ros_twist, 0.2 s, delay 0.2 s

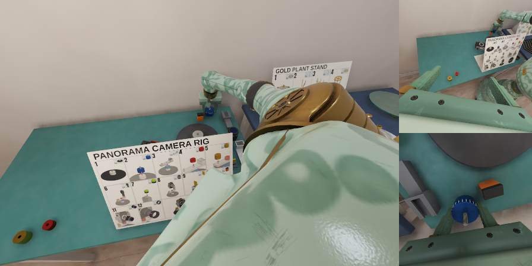R 426 -626 37, 5 -9 -99, 77 63 -2, 53. L 490 310 424, 23 -72 -65, -96 -29 -2, 110. Base. Head -54 50. Camera 91 -63 633, 37 -52 -77, -81 -58 0

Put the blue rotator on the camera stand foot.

right_twist: {linear: {x: -0.001, y: 0.081, z: 0.222}, angular: {x: 0.08, y: 0.10, z: 1.12}}
right_gripper: {position: 0.044}
left_twist: {linear: {x: 0.000, y: 0.000, z: 0.000}, angular: {x: 0.00, y: 0.00, z: 0.00}}
left_gripper: {position: 0.110}
cmd_vel: {linear: {x: 0.000, y: 0.000}, angular: {z: 0.00}}
head: {pan: 0.00, tilt: 0.00}
